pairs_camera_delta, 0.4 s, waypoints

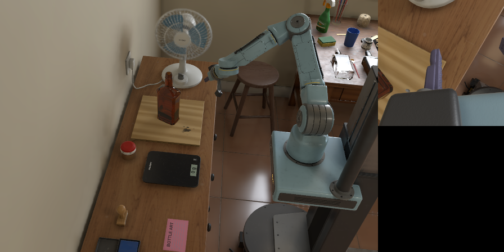R 86 -217 1918, -43 20 88, 85 -23 47, 72. Camera 2061, 5 -73 -68

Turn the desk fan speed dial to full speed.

done
